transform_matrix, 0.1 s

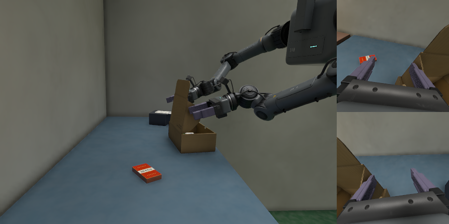R 630 -186 177, 90 31 -31, 33 -95 0, 93. L 575 138 180, 95 -1 -30, -1 -100 1, 93. Base. Camera 723 914 325, -7 -98 -18, -100 6 3
right matrix: 0.291 0.326 0.899 0.630 0.099 -0.945 0.311 -0.186 0.952 -0.002 -0.308 0.177; gripper: 0.093
left matrix: 0.305 -0.009 0.952 0.575 0.007 -1.000 -0.012 0.138 0.952 0.010 -0.305 0.180; gripper: 0.093
base: 0.000 0.000 0.000

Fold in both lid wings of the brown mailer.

right matrix: 0.348 0.343 0.873 0.606 0.134 -0.939 0.316 -0.187 0.928 0.007 -0.373 0.168; gripper: 0.094
left matrix: 0.371 -0.026 0.928 0.552 -0.003 -1.000 -0.027 0.131 0.929 0.007 -0.371 0.171; gripper: 0.094
